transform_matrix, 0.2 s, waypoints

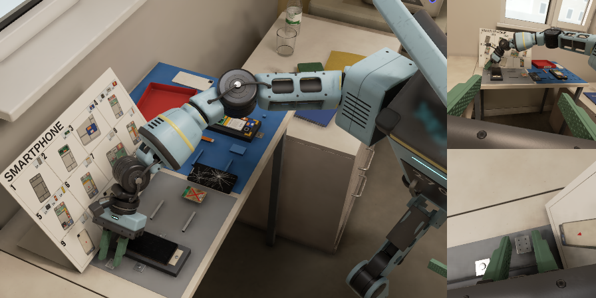R 740 -450 26, 55 23 -80, 40 -92 1, 30. L 411 107 252, 17 -98 -7, -98 -16 -9, 110. Base. Camera 986 257 1081, -45 -54 -71, -76 65 -1
right matrix: 0.732 0.400 0.552 0.740 0.329 -0.917 0.228 -0.450 0.597 0.015 -0.802 0.026; gripper: 0.030
left matrix: -0.079 -0.982 0.170 0.411 -0.084 -0.163 -0.983 0.107 0.993 -0.092 -0.070 0.252; gripper: 0.110
base: 0.000 0.000 0.000

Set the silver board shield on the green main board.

right matrix: 0.733 0.396 0.553 0.740 0.326 -0.918 0.225 -0.450 0.597 0.015 -0.802 0.015
